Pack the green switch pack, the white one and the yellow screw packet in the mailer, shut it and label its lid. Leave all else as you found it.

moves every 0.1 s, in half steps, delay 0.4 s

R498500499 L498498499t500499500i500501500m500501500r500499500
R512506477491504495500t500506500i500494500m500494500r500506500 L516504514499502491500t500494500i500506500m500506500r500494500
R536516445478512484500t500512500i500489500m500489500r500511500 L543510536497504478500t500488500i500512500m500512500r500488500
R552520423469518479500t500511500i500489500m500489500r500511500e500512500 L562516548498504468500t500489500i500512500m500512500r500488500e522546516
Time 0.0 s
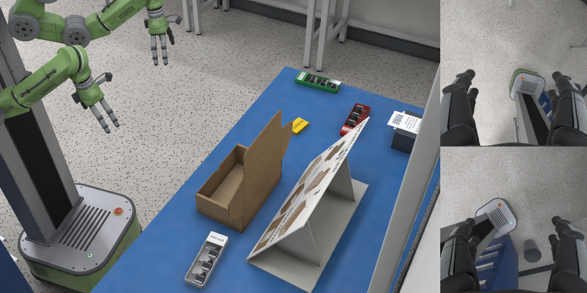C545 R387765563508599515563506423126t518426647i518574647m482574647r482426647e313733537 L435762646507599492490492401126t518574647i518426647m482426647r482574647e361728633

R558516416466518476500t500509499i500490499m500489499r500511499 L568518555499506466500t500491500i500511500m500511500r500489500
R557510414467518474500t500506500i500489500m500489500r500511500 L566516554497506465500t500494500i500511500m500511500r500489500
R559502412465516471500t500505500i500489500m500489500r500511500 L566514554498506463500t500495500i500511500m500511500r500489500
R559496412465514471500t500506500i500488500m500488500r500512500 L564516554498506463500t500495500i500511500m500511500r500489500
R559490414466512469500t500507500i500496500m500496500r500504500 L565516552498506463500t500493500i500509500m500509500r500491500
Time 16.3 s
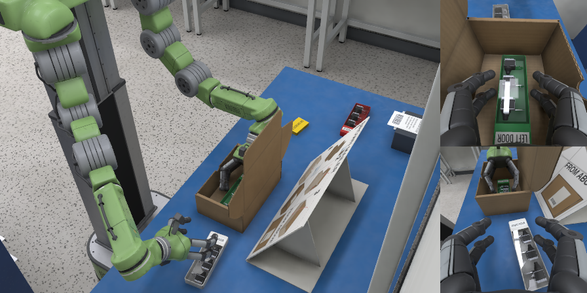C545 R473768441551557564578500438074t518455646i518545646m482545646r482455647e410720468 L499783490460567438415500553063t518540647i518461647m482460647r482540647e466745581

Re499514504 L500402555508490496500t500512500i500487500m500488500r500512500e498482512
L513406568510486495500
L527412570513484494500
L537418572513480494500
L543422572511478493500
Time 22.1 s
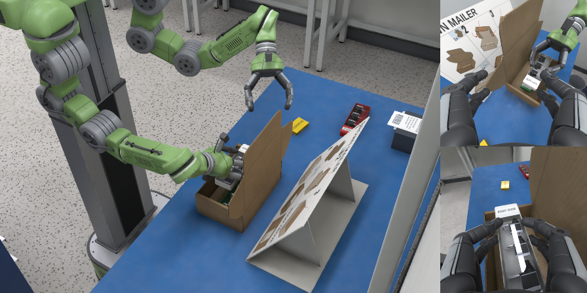C545 R501758497557558558572500430030t518475645i518521644m482533646r482466647e405733507 L525730525501562422400502499088t518552647i518448647m482448647r482552647e464735596

hold
hold
hold
R506522494
R514546490
R514558490
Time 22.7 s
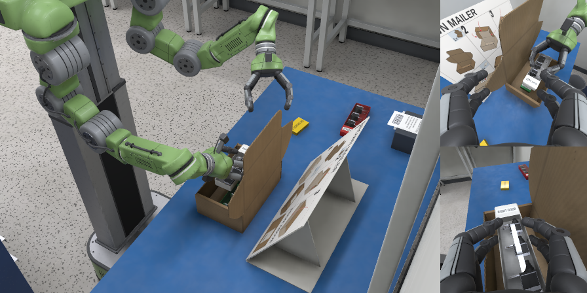C545 R501758497557558558572500430030t518475645i518521644m482533646r482466647e405733507 L524730525501562422400502499088t518552647i518448647m482448647r482552647e464735596

R509556492501500498500
R501552496
R498546499
R497536501t500496501i500505501m500493499r500508499
R497526501t500489502i500513502m500501500r500499500
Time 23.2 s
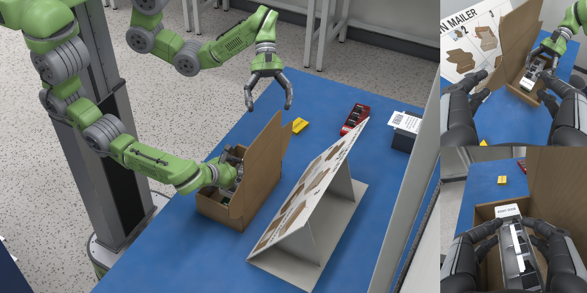C545 R504770494557557559572500431030t518475645i518521644m482533646r482466647e408736505 L525730525501562422400502499088t518552647i518448647m482448647r482552647e464735596

R497512501t500485502i500518502m500507501r500494500
R497504501t500488501i500515501m500508500r500493500
Rm500507500r500493500
Rm500503500r500497500
R497492501i500502500 L502502505500498500500
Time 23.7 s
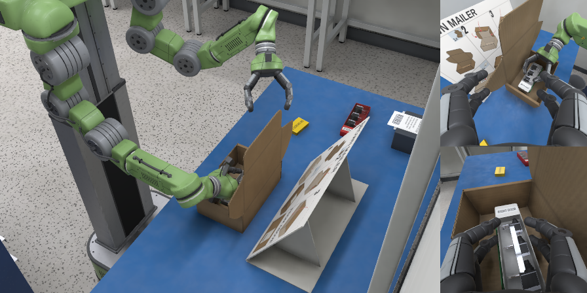C545 R504778494557557559572500430050t518466647i518532646m482535646r482464647e408739505 L524730525501562422400502499088t518552647i518448647m482448647r482552647e464735596

R497460501 L529524520502484501500
R496424501t500503500i500497500m500497500r500503500 L559546537504470501500
R479410499t500509500i500491500m500492500r500508500 L575556547504464501500
R461416491499502502500t500512500i500488500m500488500r500512500 L578558550504462501500
R445442458499506502500t500512500i500488500m500488500r500512500 L577560547504460501500
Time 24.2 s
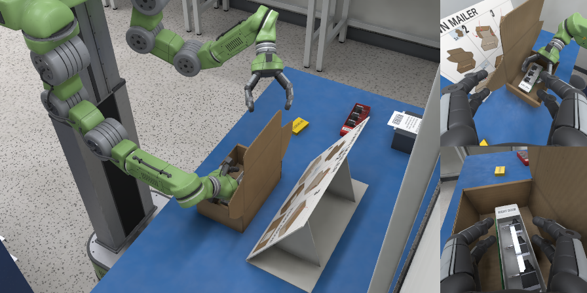C545 R504772494557557559572500430065t518459647i518541647m482541647r482459647e407738505 L529734527507563423400501492088t518552647i518448647m482448647r482552647e464736596

R437468426499510502500t500511500i500488500m500488500r500512500 L577560541504460501500
R434486408499512502500t500506500i500495500m500495500r500505500 L579562533504462501500
R437492405499514502500t500504500i500495500m500494500r500505500 L582564526504462499500
R443490400500518500500t500503499i500496499m500496499r500504499 L583566516503462499500
R446490399500522500500t500507498i500491498m500491498r500510498 L583566505501462498500
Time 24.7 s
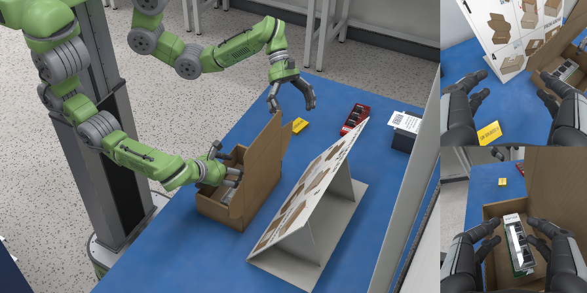C545 R494757486560558555568500427037t518474647i518527647m482528647r482472647e403732505 L549748539528566430408499462088t518552647i518448647m482448647r482552647e464742599

R454488398500526500500t500501500i500499500m500498500r500502500 L582566496501462498500
R461488396500530500500t500498501e495502466 L577562492501466498500e514502490
R467488392500536500500m500503501 L547538493501478498500
R473488400501536498500 L516512497
R483492439501522498500
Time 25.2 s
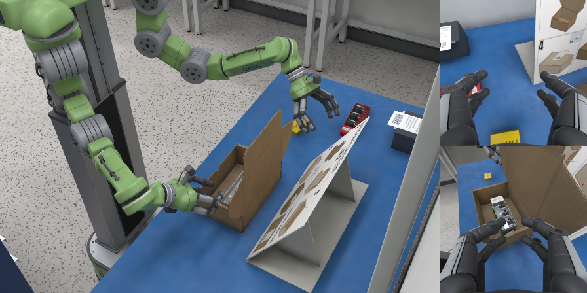C545 R479754456570558542551500414022t518481646i518519646m482520646r482480646e400729498 L574768542550567446427499431088t518552647i518448647m482448647r482552647e470745597

R491496478498508499500
hold
hold
hold
hold
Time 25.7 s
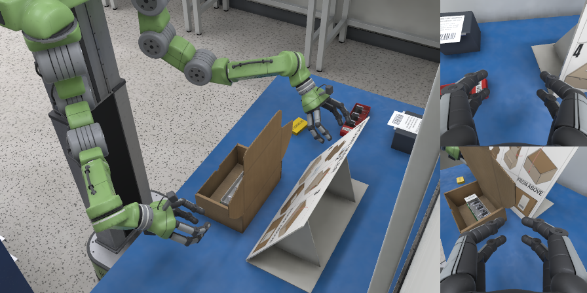C545 R475752438577557528534500406027t518478647i518522646m482522647r482478647e399729492 L578771541554567449432500427088t518552647i518448647m482448647r482552647e472744595

R499500502
hold
hold
R499498502
hold
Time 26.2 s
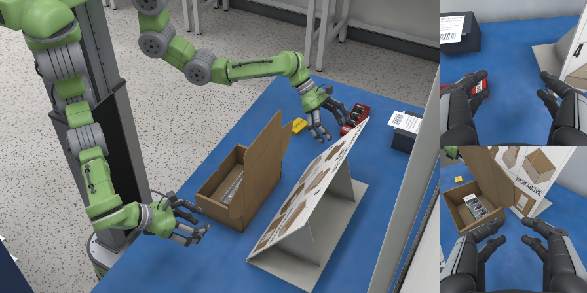C545 R475752439577558527534500406027t518478647i518522646m482522647r482478647e399729492 L578771541554567449432500427088t518552647i518448647m482448647r482552647e472744595

hold
B496501500
B485503500
B470506500
B456509499
B447511499
B444512499
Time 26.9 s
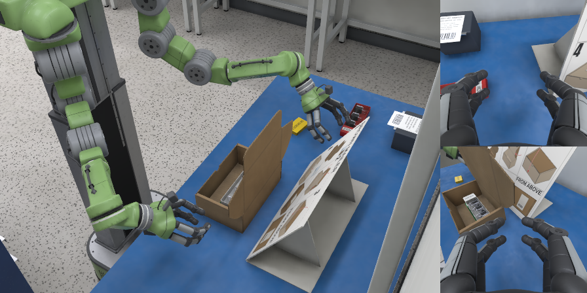C545 R474753439577558528534500406027t518478647i518522646m482522647r482478647e397729494 L577772542554568450432500427088t518552647i518448647m482448647r482552647e470744597

B446511500
B454509500
B467507500
B482504499
hold
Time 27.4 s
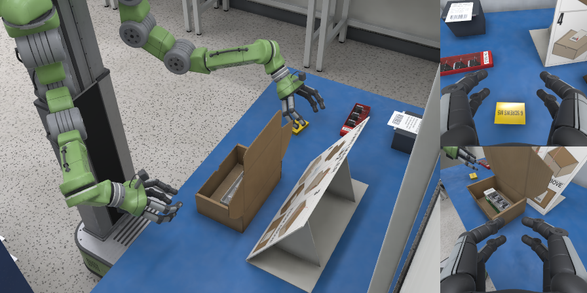C545 R450751462577557527534499406027t518478647i518522646m482522647r482478647e377729513 L553770565554567449432500427088t518552647i518448647m482448647r482552647e450744616

hold
hold
hold
hold
hold
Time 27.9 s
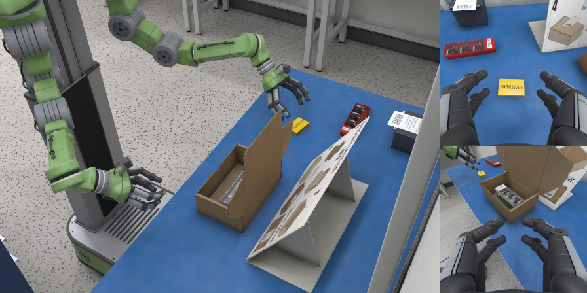C545 R446752466577558527533500406027t518478647i518522646m482522647r482478647e370729519 L550771568554567449431500427088t518552647i518448647m482448647r482552647e444744622

R496496505
hold
hold
hold
L511520493
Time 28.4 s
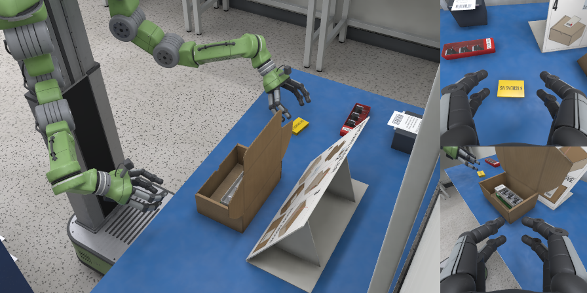C545 R446752466577557527533500406027t518478647i518522646m482522647r482478647e370729520 L549771568554567449432500427088t518552647i518448647m482448647r482552647e443744622

L521538488
L521544488
L516542491500502500500t500496500i500502500m500503500r500497500
L508538494t500490500i500508500m500508500r500492500
L503532499t500487500i500512500m500512500r500488500
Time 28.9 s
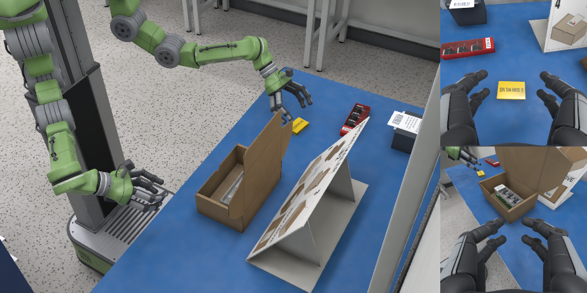C545 R446752466577558527533500406027t518478647i518522646m482522647r482478647e370729519 L553777566554567449431500427088t518552647i518448647m482448647r482552647e446744621

L497518501t500491500i500512500m500512500r500488500
Lt500495500i500511500m500510500r500490500
Lt500497500i500505500m500499500r500499500
Lt500496500i500504500m500499500r500501500
Lt500499500i500503500m500504500r500496500
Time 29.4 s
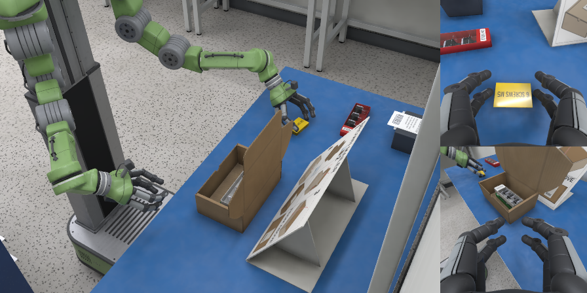C545 R446752466577558527533500406027t518478647i518522646m482522647r482478647e370729520 L555785565553567449431500428067t518540647i518458647m482458647r482542647e448745620

Lt500496499i500508499m500511499r500490499
Lt500494499i500511498m500515498r500486498
L499498502
L499494502
L497472501t500503500i500492501m500506500r500494500
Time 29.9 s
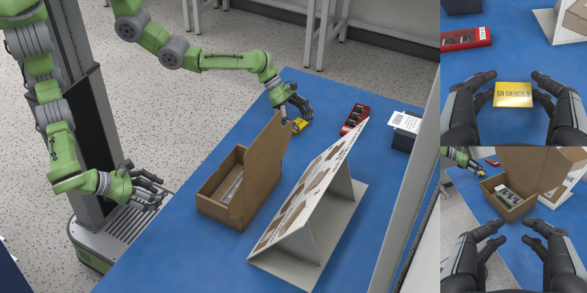C545 R446752466577558527533500406027t518478647i518522646m482522647r482478647e370729519 L555785565553567449431500428052t518536646i518467646m482459647r482541647e448745620

L496448501499500497500t500504501m500507500
L489438494m500508500r500492500
L481440483500502500500m500509500r500491500
L465446459500506500500m500510500r500490500
L451452439500508500500m500511499r500489499
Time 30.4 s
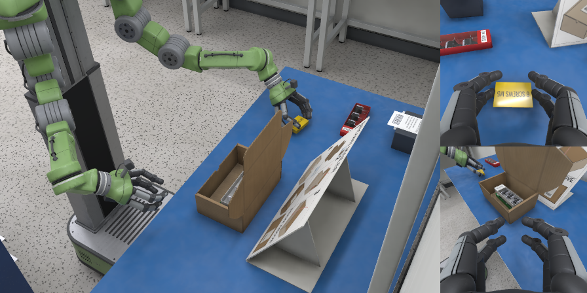C545 R446752466577558527533500406027t518478647i518522646m482522647r482478647e370729519 L555780565554567449431500428049t518534646i518468646m482459647r482541647e447744620

L442458428500510500500m500512499r500488499
L439460424500510500500m500513499r500487499
L438462422500510500500m500514498r500486498
L437468424500512500500m500515498r500485498
L438472422497512501500m500516498
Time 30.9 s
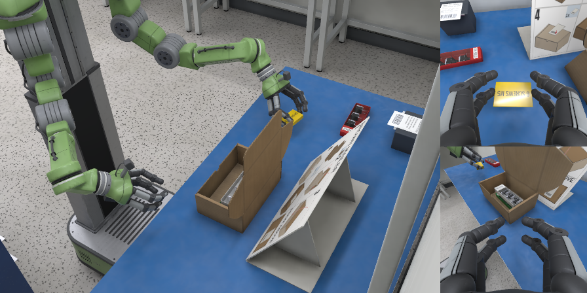C545 R446752466577558527533500406027t518478647i518522646m482522647r482478647e370729519 L543765550551567446427501432054t518535647i518465646m482459647r482540647e444742617

L438476422497512501500m500517498r500484498
L436480421500512500500m500518497r500483497
L436486421500512500500r500482497
L437492419500510500500m500519497r500481497
L437498419500510500500m500520497r500481497
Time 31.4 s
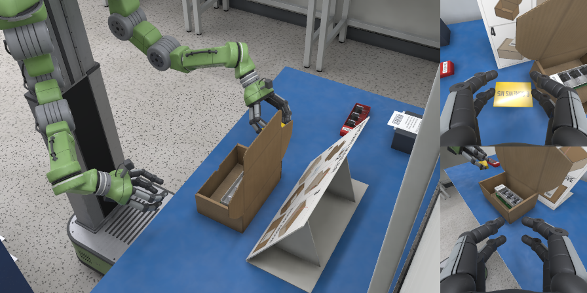C545 R446752466577558527533500406027t518478647i518522646m482522647r482478647e370729519 L528758531546567441421500439054t518535647i518465646m482460647r482540647e440740611

L434502421499512502500m500521496r500480496
Re501498498 L436502421497512501500r500479496e493500464
L436504421498512499500m500522496r500478496
L438504426500512500500m500523496
L462502455m500524495r500477495
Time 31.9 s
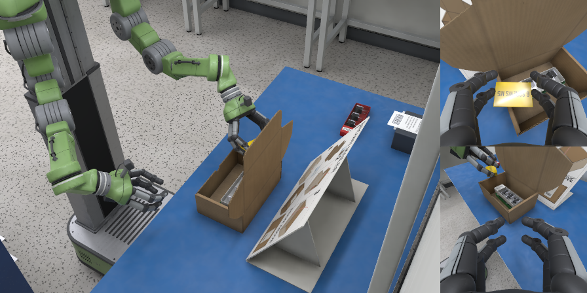C545 R446752465577558527533500406027t518478647i518522646m482522647r482478647e370729519 L511757508540567437415501447054t518535647i518465646m482460647r482540647e437738603

L486500487r500476495
Lm500525495
Lm500526495r500475495
Lm500527494r500474494
hold
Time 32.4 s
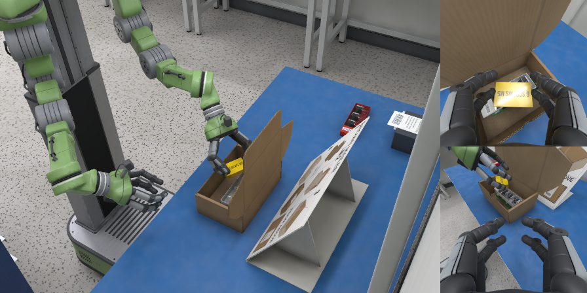C545 R446752465577558527533500406027t518478647i518522646m482522647r482478647e370729520 L499758493535567435412501453054t518535647i518465646m482460647r482540647e435737596

L501498503m500528493r500473494
Lm500529493r500472494
hold
Lm500530493r500471493
Lm500530492r500470493
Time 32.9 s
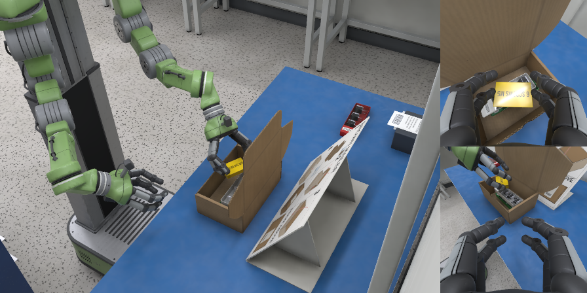C545 R446752465577558527533500406027t518478647i518522646m482522647r482478647e370729520 L499758493535567434412500453054t518535647i518465646m482460647r482539647e436737596

Lm500531492
L504510501m500532492r500469493
L513534494r500468492
L516552491m500533491
L513556494r500467491
L507546498498500499500t500507500i500493500m500527493r500473493
L501534503t500512500i500487501m500521496r500479496
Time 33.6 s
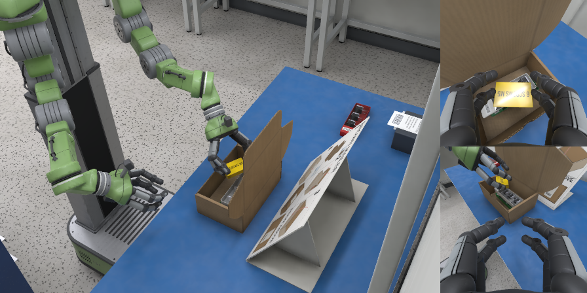C545 R446752466577558527533500406027t518478647i518522646m482522647r482478647e370729520 L500761492535567435412500453054t518535647i518465646m482461647r482539647e436738596

L499520504t500512500i500488500m500519496r500481496
Lt500507500m500518496r500483497
L499500504m500517497r500484497
Li500499500m500515498r500485498
Lm500513498r500486498
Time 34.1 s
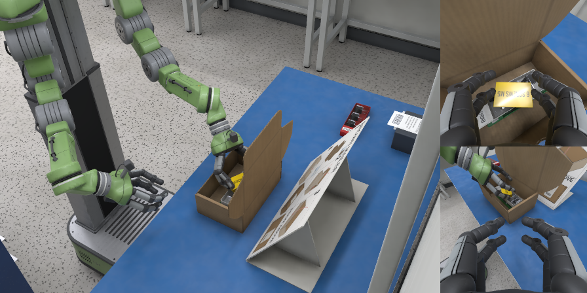C545 R446752465577558527533500406027t518478647i518522646m482522647r482478647e370729520 L503772491535567434412500453071t518544647i518457647m482461647r482540647e437740596

Lm500512498r500488498
Lm500510498r500489498
Lm500509499r500491499
Lm500508499r500492499
Lm500506500r500494500
Lm500505500r500495500
Lm500503500r500496500
Lm500502500r500497500
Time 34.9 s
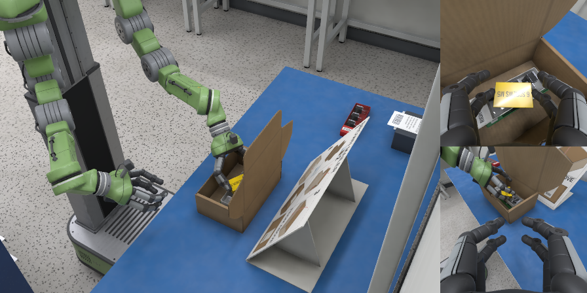C545 R446752465577558527533500406027t518478647i518522646m482522647r482478647e370729520 L502773491535567434412500453080t518548647i518452647m482459646r482541646e437740596

Lm500501500r500498500
Lm500500501r500499500
Lm500499501r500501500
Lm500498500r500502500
Lm500498500r500504500
Lm500496500r500505500
Lm500496500r500505500
hold
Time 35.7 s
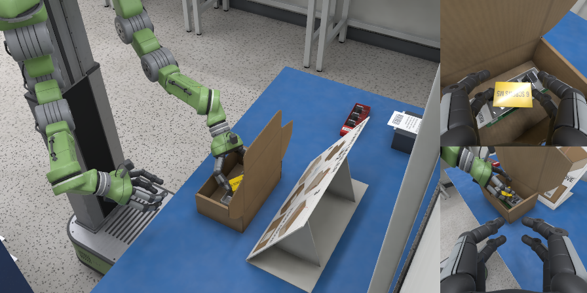C545 R446752465577558527533500406027t518478647i518522646m482522647r482478647e370729520 L502773491535567434412500453080t518548647i518452647m482457647r482542646e437740596

R513492494499500502500 L497482503
R544482477499500504500 L491446508499500502500
R570474462497500508500 L493420521499502502500t500495500i500505500m500505500r500495500
R578470457497500509500 L504416544496504499500t500489500i500511500m500510500r500489500
R579470455496500507500 L520424566494506498500t500488500i500512500m500511500r500488500
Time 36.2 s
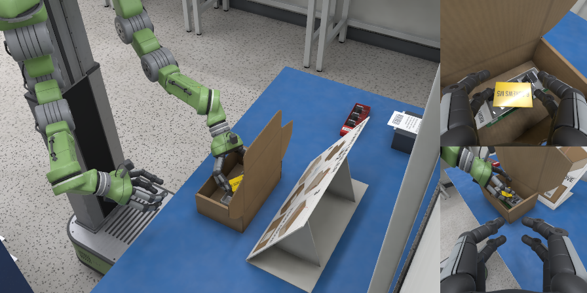C545 R447752465577558527533500406027t518478647i518522646m482522647r482478647e371729519 L502772491535567434412500453080t518548647i518452647m482453647r482547646e437740596

R578470457496502507500 L536432580492510497500t500489500i500512500m500512500r500488500
R577468459495502509500 L546438583492512497500t500488500i500512500m500512500r500488500
R577468459495502509500 L550442583492512497500t500488500i500512500m500512500r500488500
R576468456496502507500 L557444581493512496500t500492500i500508500r500492500
R577470454496502507500 L565450575497514497500t500495499i500507499m500507499r500493499
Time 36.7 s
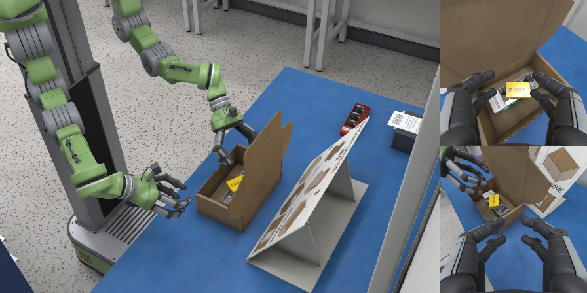C545 R467745453572563527534501406027t518478647i518522646m482522647r482478647e384719503 L505752503532564430409499457056t518536647i518463647m482463647r482536647e437738602

R563476462496502507500 L575460566500518500500i500501500m500502500r500499500
R532486481 L590474552508524503500i500501500m500502500r500499500
L599486538514526503500t500495499i500505499m500506498r500495499
R497498503 L605496525518528504500t500501500i500500501m500501500r500500501
L584500514516522503500t500497500i500505499m500505499r500495499
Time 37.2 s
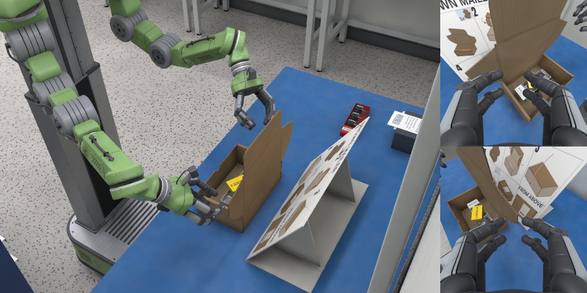C545 R488738441567570525535501406027t518478647i518522646m482522647r482478647e400701489 L523738524522560423404500472032t518523646i518475646m482476647r482524646e447733609

L542498506508512501500t500501501i500500501m500499501r500500501
Lt500498500i500504499m500503499r500496499
L495498502t500501500i500499500m500498500r500501500
L495496502501498498500r500501500
Lm500498501
